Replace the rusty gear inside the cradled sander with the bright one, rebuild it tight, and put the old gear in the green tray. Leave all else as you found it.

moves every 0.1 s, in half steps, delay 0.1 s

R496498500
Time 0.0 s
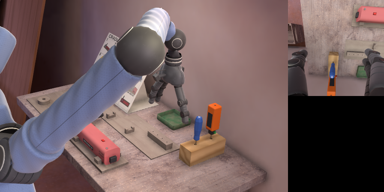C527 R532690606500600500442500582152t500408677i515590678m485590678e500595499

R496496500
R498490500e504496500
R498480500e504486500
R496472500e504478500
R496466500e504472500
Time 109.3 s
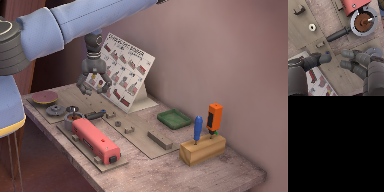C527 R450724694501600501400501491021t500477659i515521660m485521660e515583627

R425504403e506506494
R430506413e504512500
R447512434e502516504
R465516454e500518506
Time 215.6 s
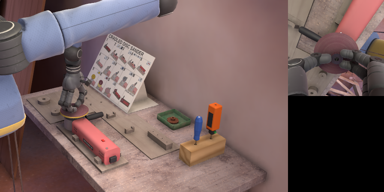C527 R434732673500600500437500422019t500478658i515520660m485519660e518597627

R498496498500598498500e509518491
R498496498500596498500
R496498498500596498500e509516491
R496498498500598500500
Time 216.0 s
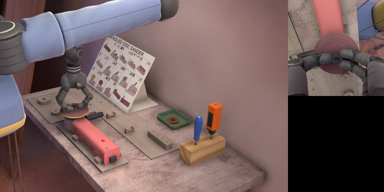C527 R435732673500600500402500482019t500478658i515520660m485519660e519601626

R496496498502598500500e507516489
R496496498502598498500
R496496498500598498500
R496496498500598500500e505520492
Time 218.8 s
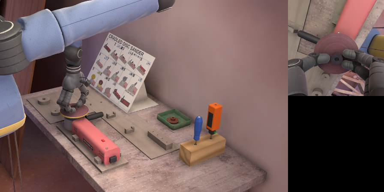C527 R434732673500600500460500408030t500473658i515526660m485526660e515591630

R496498500500402500500e494482502
R496498500500404500500
R496498500498404500500e490480507
R496498498498404500500
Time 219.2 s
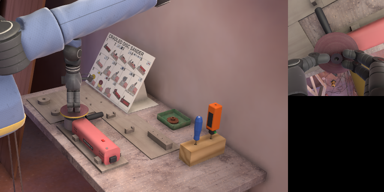C527 R434732673501600500522500402030t500473658i515526660m485526660e513587631

R496496500500402502500
R498498498500402502500e492480501
R498498498500404500500
R496498498500402500500
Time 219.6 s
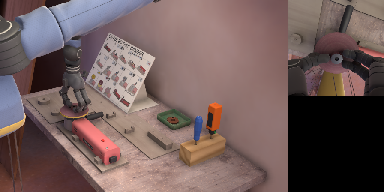C527 R434732673500600500586500448030t500473658i515526660m485526660e510582633

R496498498500402500500
R498498498500402500500e492482503
R498496498498404500500
R496496500498404500500
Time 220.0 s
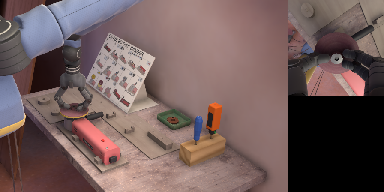C527 R434732673501600500598499518030t500473658i515526660m485526660e507578634

R498498498500404500500t500502500i500498500m500498500e490482503
R500498498500430500500t500505500i500495500m500495500
R498498500500468500500i500495500m500495500
Ri500495500m500495500
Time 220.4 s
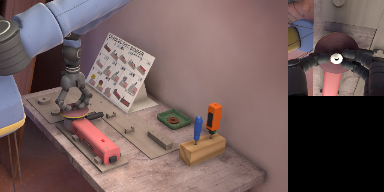C527 R434732672501600500573499568024t500476658i515523660m485523660e505575635

Rt500500499i500499499m500499499
R498498500t500506496i500495497m500495497
Rt500511494i500491495m500491495
R496498500500502500500t500512494
R496496500500530500500t500512495i500490496m500490496
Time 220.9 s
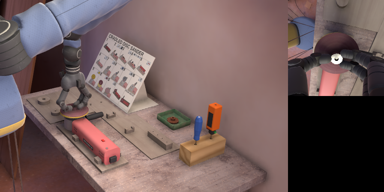C527 R434732672501600500573499569019t500478657i515520659m485520659e505575635

R496496500500568500500
R496498500500590500500t500510495m500491496e517518489
R496498502500596500500t500509495i500491496m500491496
R496498502500598500500t500508496i500492497m500492497
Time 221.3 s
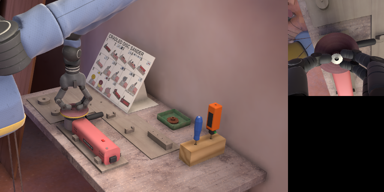C527 R434732673501600500598499517019t500479658i515520660m485520660e507578634

R498498502500598500500m500493497e519524487
R498498502500598500500t500507497i500493497
R498498502500598500500m500494497e515522489
R498498500502598500500t500506497i500494497
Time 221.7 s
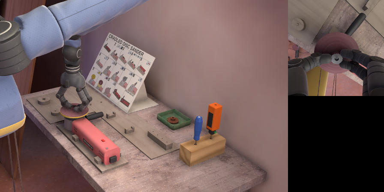C527 R434732673501600499585499448019t500478658i515520660m485520660e510583633

R498498500502598500500
R498498500500598500500e513522489
R498498500500598500500m500495498
R498498500502596498500
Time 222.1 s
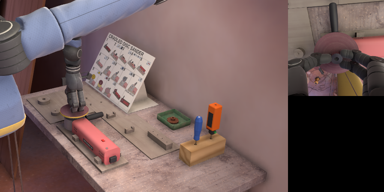C527 R434732673500600499529499404019t500478658i515520660m485520660e513587631

R498498500502598500500e511522489
R498498500500598500500
R498498500500598500500
R498498500502598498500e513522489
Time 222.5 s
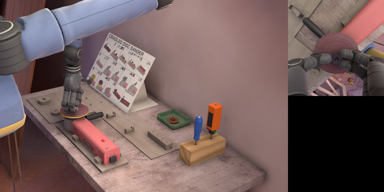C527 R434732673500600499459499409019t500478658i515520660m485520660e516592629

R498498498502596498500
R498498498500598498500e508520493
R498498498500598500500
R498498498500598498500e508520493
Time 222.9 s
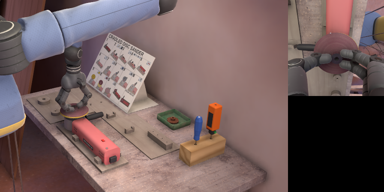C527 R434732673500600500409500459019t500478658i515520660m485520660e517596627

R498498498500598498500
R496498498500598498500e508518493
R496498498502598498500
R496498498502598498500e509518491
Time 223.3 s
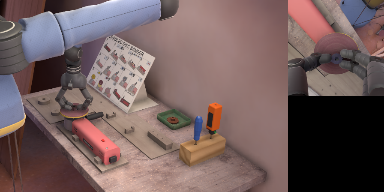C527 R434732673500600500404500529019t500478658i515520660m485520660e519600626

R496498498500598500500
R496498498500598500500e507516491
R496498498500596498500
R496500498500596498500
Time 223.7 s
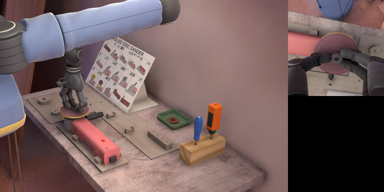C527 R434732672500600500447500585019t500478658i515520660m485520660e520603625

R496498500500596498500t500505498i500495498e504520496
R496498500500566500500t500502499i500498499m500498499
Rt500499500i500501500m500501500
Rt500498500i500502500m500502500
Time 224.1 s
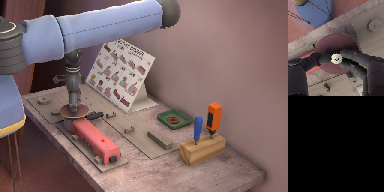C527 R434732672500600500492500600020t500477658i515520660m485520660e521606624

R496498500500496498500t500497500i500503500m500503500
R498498500500466498500t500496500i500504500m500504500
R498498500498428500500e502488498
R498498500498408500500i500503500m500503500
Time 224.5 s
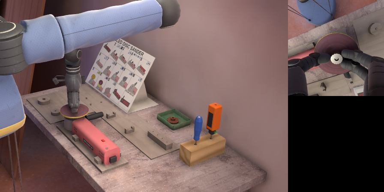C527 R434732672500600500466500594028t500473658i515524660m485524660e520605625

R498498500500404500500e498484500
R498500500500402500500
R500498502500402500500e496482500
R498498502500402500500
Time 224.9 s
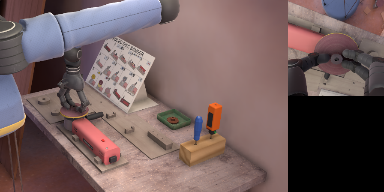C527 R434733672500600500413500549030t500473658i515525660m485526660e519601626

R498496502498404500500
R498498500498404500500e496484502
R498498500500402500500
R496498500500402500500e498482500
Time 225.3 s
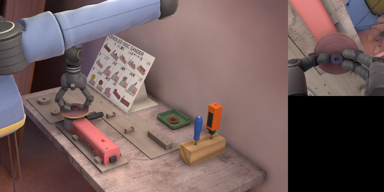C527 R435732673501600500401500488030t500473658i515526660m485526660e518598627

R496496502500404500500
R496496502498404500500e496482502
R496498500498402500500
R496498500500402500500e494482502
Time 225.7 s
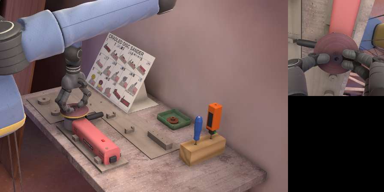C527 R434732673501600500440500420030t500473658i515526660m485526660e516593629

R496498500500404502500
R496498500500404500500e494480502
R496498500500402500500
R496496502500402500500
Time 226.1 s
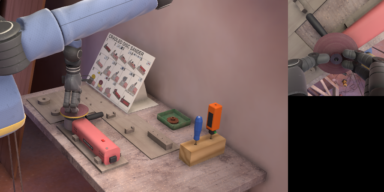C527 R434732673500600500507500400030t500473658i515526660m485526660e514589631

R498498500498404500500e494482502
R496498498498404500500
R496498498500402500500e494480502
R496498498500402502500
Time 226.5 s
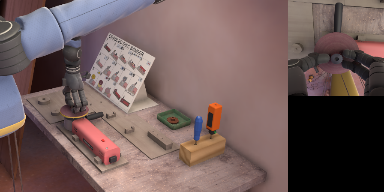C527 R434732673501600500564499424030t500473658i515526660m485526660e512586632

R496498498500404502500e490480503
R496498498500404500500
R496496500500402500500
R498498500498402500500
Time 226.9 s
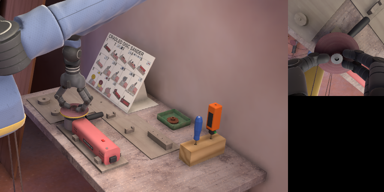C527 R433732673500600500600500494030t500473658i515526660m485526660e509580634

R500498498498402500500e492480503
R498498498500404500500
R498498498500408500500t500505500i500497500m500497500e490480503
R498498498500438500500t500506500i500495500m500495500
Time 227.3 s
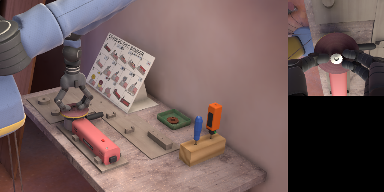C527 R434732672501600500580499560029t500473658i515525660m485525660e506576635

R496496500i500495500m500495500
R498498500500496500500t500499500i500495500m500495500
Rt500502498i500498498m500498498
R498498500t500509495i500494496m500493496
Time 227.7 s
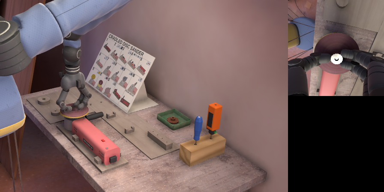C527 R434732672501600500572499569022t500476658i515520660m485520660e505575635

Rt500516491i500490494m500490494
R498496500500504500500t500514493m500491496
R496496500500536500500t500514494i500489496m500489496
R496496500500574500500t500513494m500490496
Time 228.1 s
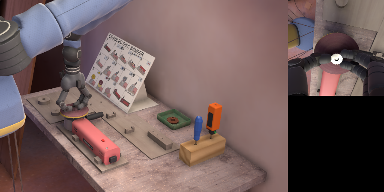C527 R434732672501600500579499561020t500478658i515520659m485520659e506576635

R498498500500594500500t500512494i500490496e515520491
R498498500500598500500t500511494
R498498500500598500500t500509495i500492496m500492496
R498498500500598502500t500509496e519524485
